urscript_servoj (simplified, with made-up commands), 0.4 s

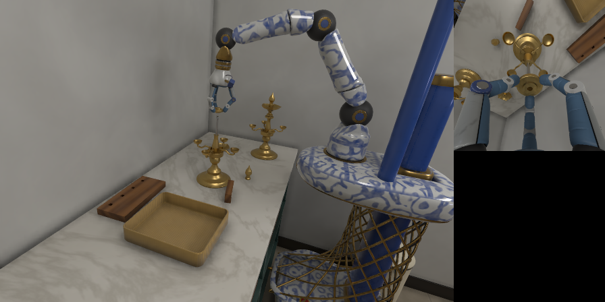R joints -9 27 8 81 -6 69 3, 564 121 323, 6 -1 -100, 97 25 6, 38, tips 0 -27 146, 23 14 146, -23 14 146. Torso joints 575. Base. Camera 203 1038 555, 30 -87 -39, -93 -35 7
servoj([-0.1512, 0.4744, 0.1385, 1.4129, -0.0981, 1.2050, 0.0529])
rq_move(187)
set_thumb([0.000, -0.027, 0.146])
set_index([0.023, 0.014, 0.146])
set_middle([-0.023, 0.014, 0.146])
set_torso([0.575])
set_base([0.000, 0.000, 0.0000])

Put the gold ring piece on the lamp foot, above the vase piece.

servoj([-0.1525, 0.4751, 0.1389, 1.4389, -0.0974, 1.1788, 0.0571])
rq_move(214)
set_thumb([0.000, -0.002, 0.133])
set_index([-0.008, -0.006, 0.126])
set_middle([0.009, -0.004, 0.126])
